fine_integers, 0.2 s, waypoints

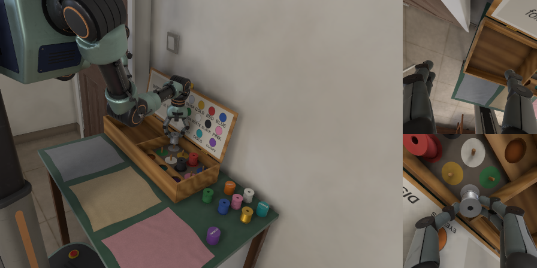R 531 -170 122, 0 0 -100, -57 82 0, 32, tips 0 -25 145, 12 24 146, -12 23 147. L 559 189 258, 0 0 -100, 0 -100 0, 126, tips 0 75 145, 12 -74 147, -12 -74 147. Base. Camera -342 -724 736, 78 38 -50, 50 -86 13
53123,-16957,12216,9449,-29957,-36,3160,0,-2519,14548,1152,2371,14598,-1152,2331,14688,55899,18880,25757,31416,4,-35,12610,0,7515,14544,1152,-7409,14653,-1151,-7409,14652,0,0,0

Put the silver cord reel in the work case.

53050,-16977,11034,9385,-30016,6,1724,0,-1427,14249,1151,1690,14410,-1151,1353,14407,55895,18860,25771,31417,4,-15,12610,0,7516,14543,1152,-7410,14652,-1151,-7410,14652,-10,-10,-1
